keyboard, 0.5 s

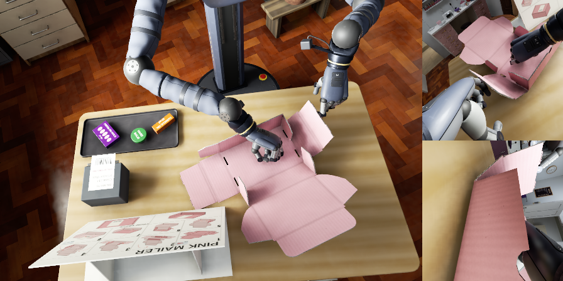R 88 935 377, 6 81 -59, 99 -10 -5, 0, tips 16 38 106, 20 48 106, 6 45 63, -10 43 56, -22 42 51. L 235 847 532, -19 98 11, 2 -10 99, 36, tips 15 -12 112, 15 -83 114, 6 -43 74, -10 -40 66, -21 -39 59. Camera 943, -9 89 44, 99 10 0

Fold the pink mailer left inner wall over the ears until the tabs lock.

L> a1 f15 s20 i5 e26 l10
